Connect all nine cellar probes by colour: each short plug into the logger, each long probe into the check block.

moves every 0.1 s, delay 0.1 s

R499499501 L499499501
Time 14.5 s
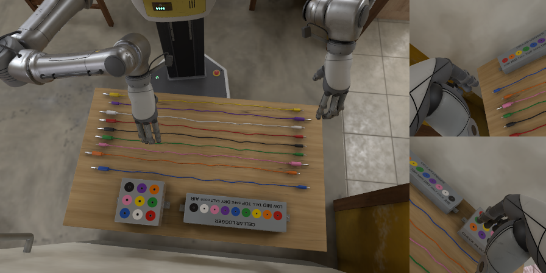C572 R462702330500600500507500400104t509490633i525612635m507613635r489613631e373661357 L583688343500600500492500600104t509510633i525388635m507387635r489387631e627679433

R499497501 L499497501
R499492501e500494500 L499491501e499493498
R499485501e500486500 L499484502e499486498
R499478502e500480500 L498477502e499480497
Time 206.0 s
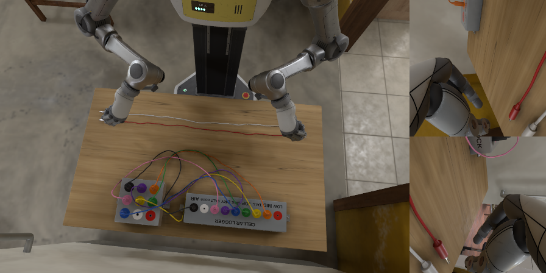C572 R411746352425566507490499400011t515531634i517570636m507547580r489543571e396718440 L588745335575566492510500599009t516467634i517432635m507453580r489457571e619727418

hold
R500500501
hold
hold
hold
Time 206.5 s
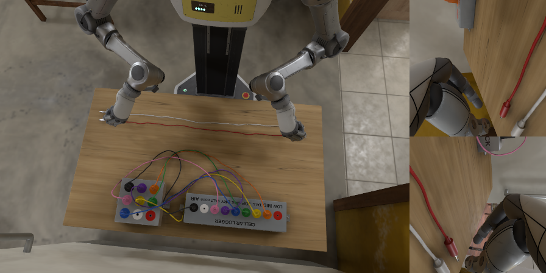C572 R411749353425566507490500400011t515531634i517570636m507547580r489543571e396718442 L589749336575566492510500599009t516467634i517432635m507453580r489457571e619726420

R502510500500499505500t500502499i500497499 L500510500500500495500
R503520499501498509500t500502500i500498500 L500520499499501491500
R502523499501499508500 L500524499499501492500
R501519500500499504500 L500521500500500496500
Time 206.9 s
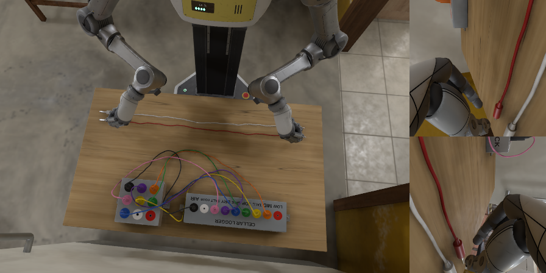C572 R411754353420559507492500400009t516533634i517568636m507547580r489543571e398720441 L589754336580559491511500599009t516467634i517432635m507453580r489457571e618727420

R501514501 L500515501
R501509501e500500498 L500509501500500500500
R500505501500500500500 L500504501
R500501500
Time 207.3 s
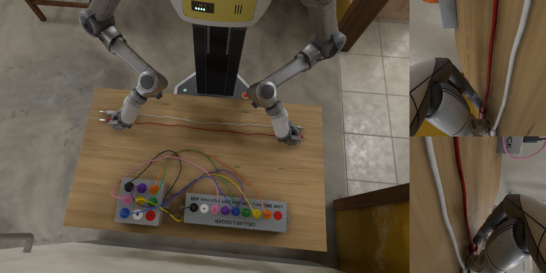C572 R411760353418558506492500400008t516533634i516568636m507547580r489543571e399721441 L589760335582557491510500599009t516467634i516432635m507453580r489457571e617728420

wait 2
Ri500501500
hold
R500501501
Rt501504500i501496500 Lt500498500i500502500
Rt501506500i501495500 Lt501496500i501504500
Ri501494500 Li501505500
Rt501507499i501493499 Lt501495500i501506500
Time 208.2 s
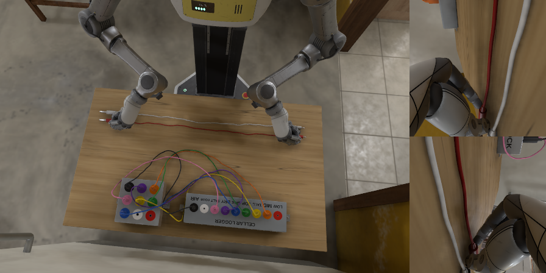C572 R411760353418557506492500400007t516534635i516567636m507547580r489543571e399721440 L589760335582557491510500599008t516467634i516432636m507453580r489457571e617728420

Rt501508499i501492499 Lt501495500i501507500
Rt501504499i501495499 Lt501495500i501508499
Rt501508497i501492497r500500499 Lt501494500i501509499
Rt501513495i502487495m500500497r500500497 Lt501496500
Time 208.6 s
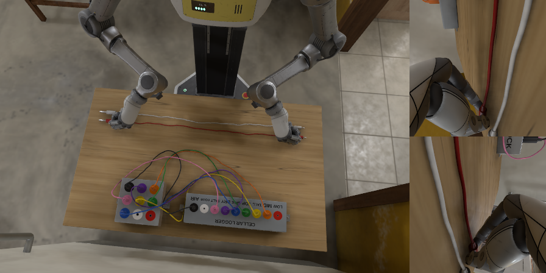C572 R411760353418557506492500400003t516536635i517564637m507547580r489543571e399721440 L589759335582557491510500599003t516463635i517436637m507453580r489457571e617728420

Rt502517494i503483494 Lt501493498i502508498m500500499
Rt502516495m500500496r500500497 Lt501488495i502513495m500500496r500500497
Rt501515495m500500497r500500497 Lt502483494i503517493
Rt501515495m500500497r500500497 Lt501484494m500500497r500500497
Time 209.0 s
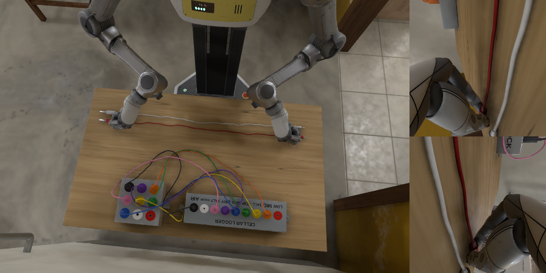C572 R411760353418557506492500400001t516538634i517563636m507547577r489543568e399721440 L589759335582557491510500599000t516462635i517438637m507453579r489457570e617728420

R501498501t501515495m500500497r500500497 L500499501t501484495i503518494m500500497r500500497
R504493500t501515495m500500497r500501497 L497493501t501485495m500500497r500500497
R507484498500500498500t501513496i502486495m500500497r500501497 L494485500500500502500t501485495m500500497r500500497e499501495
R509475495499501494500t500509498i501491497m500500497r500501497 L492476497500500507500t501489497i502513496m500500497r500499497e498501493
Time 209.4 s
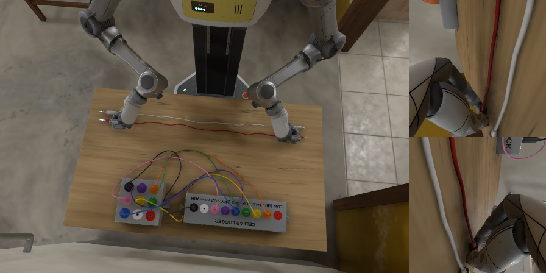C572 R412759353418558506492500400001t516538634i517563636m507547573r489544564e399721440 L589759335582557491510500599000t517461634i517439636m507452574r489457566e616728420

R510469490498501490500t500507498i501492497m500500497r500501498 L491470494500499512500t501492498i502509497m500500497r500499497e496502492
R511464484497502487500t501509498m500501498r500501499 L489466489500498516500t501491498m500500497e491504488
R511461478497502484500t501511497i502490497 L489464485500498517500t501489497i502511496m500499497r500499498e488506483
R512460474497502482500t501512497i502489497m500501499r500501500 L489465482500499517500t501487496i501512496e486506478
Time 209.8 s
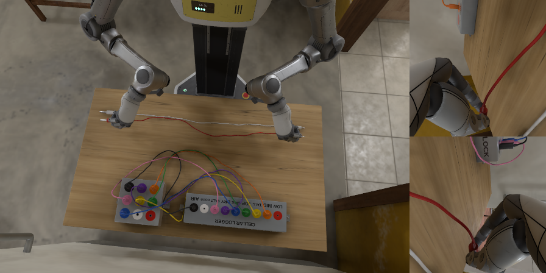C572 R416747348427568506491498400003t516537635i517563636m507548570r489545561e400722436 L584747333572569493509501600001t516462635i518439636m507452571r489456562e615729416

R512460472497502482500t501513496i502487496r500501499 L490466480500498517500t502486495i502514495m500499498r500499499e485506474
R512461471497502483500t501514496i502485495m500500499 L491467478500498517500t502484495i503515495r500499499e484505470
R512463469496501483500t501510497i502490497 L492469476499498518500t502483495i503517494
R512465467496501482500t500508498i501492498 L492471474499499518500t501488496i501512495
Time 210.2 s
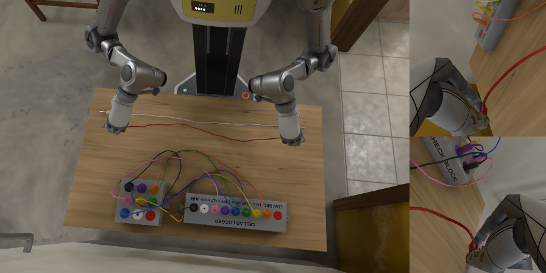C572 R422731336447585505487497401002t516537635i517563636m507549569r489546560e404725421 L579734324552585495506502600000t517462635i518439636m507451568r489454561e608731405

R512466466496502482500t501508498m500500501r500500501 L492472472500499517500t501492498i500509497
R512468465497502482500t501508498r500499502 L493473471500498517500m500501501r500500501
R513471464497502482500t501508498e517496455 L493476470499498518500
R513473463496502482500 L494479468499498518500m500501502
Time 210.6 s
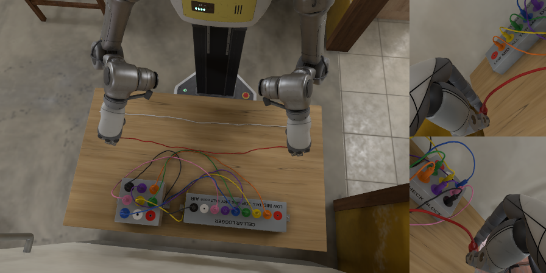C572 R428718321472596501484496401003t516537635i517564636m507549569r489546561e412726402 L574723312528596496503503600001t516462635i517439636m507451568r489454561e600732391

R513475462496502482500i502491497m499499501 L494481467499499517500t502490497r500500501
R514478461496502482500t501510497i502489496 L495483466499499517500t502489496i502511496
R516481460496502482500t501512496i502488496m500500499r500501499 L495486465499498518500t502487496i502513496m500499499r500500499
R517485460496502482500t502514496i502487496 L495489464499498518500t502486496i503514495m500499498
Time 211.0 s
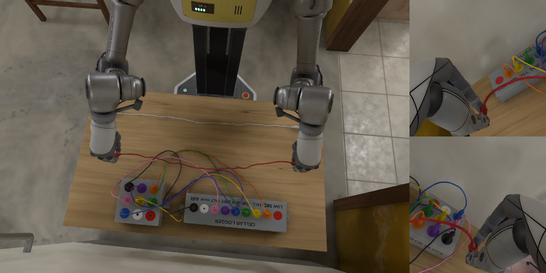C572 R434708304498600497480497402002t516537635i517563636m507548570r489545562e420723385 L570715297503600497500503600000t516462635i517439636m507452570r489454562e592730378

R517488459496502482500t502515495i502486495 L496492463499498517500t502485495i503515494
R517492458496502482500t501516495i502484494r500500499 L497496463499498517500t502484495i503517494
R517497458496502483500t502516495m500500499 L497501463499498518500t502484494e496492484
R517503458495502482500t502516495e512495487 L497506463499498518500t502484494e507493489
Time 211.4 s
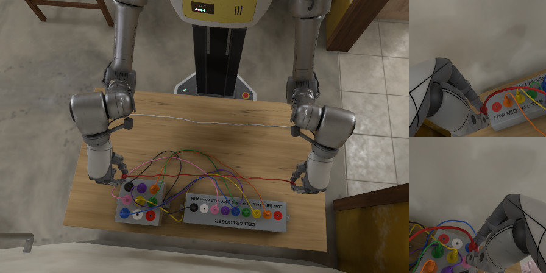C572 R442703286525597492477498403002t516537635i517563636m507548569r489546561e429719373 L567712281477597497497502600000t517462635i518439636m507451568r489454561e586726368

R517511461495502482500t502516495e503497494 L498514466499498518500t502484495e505496494
R515521464496503482500t502516495e504501500 L499522471499498518500
R512529471496503485500t502516495e499504506 L499530478499498515500
R508535482497502491500t502516495e497506510 L499535486499498510500e502505510
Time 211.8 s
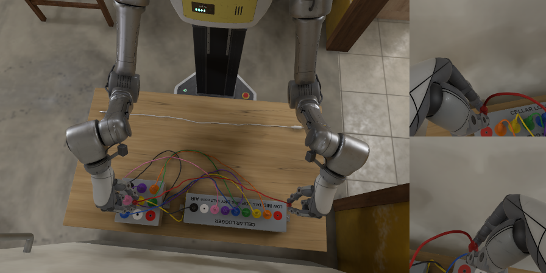C572 R451707268549586487474500403002t516537635i517563636m507548568r489546560e432718369 L565717266452588497495500600000t517461635i518439636m507451568r489454561e586724364

R504537491t502516495 L500535493499498505500e511505513
R502534497t502516495 L501531498499499502500e508505512
R501529500t502516495 L501528501
R499523501t501514496i502487496 L500522501t503486496i501514495
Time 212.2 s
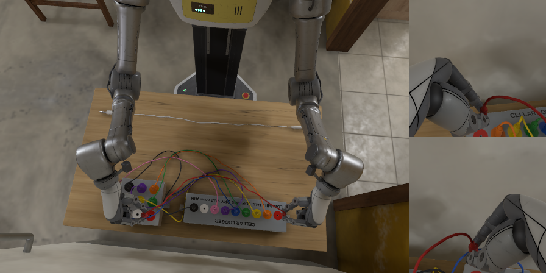C572 R454720262555582485473500404002t516537635i517563636m507548568r489546560e432720373 L564730262443582496493500600000t517461635i518439637m507451568r489454561e588726369

R498515501t501510497i502491497 L500515501t503488496i501513495
R499507501t501508498i501492498m500500501 Lt502492497i500508497
Rt501509498r500500501 Lt502492497m500500501
Rt501509498m500500502 Lt502491498m500501501r500500501
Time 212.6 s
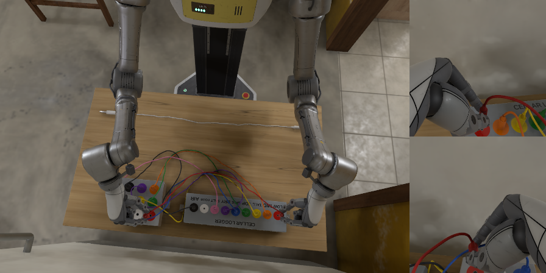C572 R453728261555582484473500404003t516537635i517563636m507548568r489546560e433722375 L564737262443582496493500600001t516462635i517439636m507451568r489454561e588728371

Rt501509498r500499502 Lt502491498m500501501
hold
L499499501
R498499502t501510497i502490497
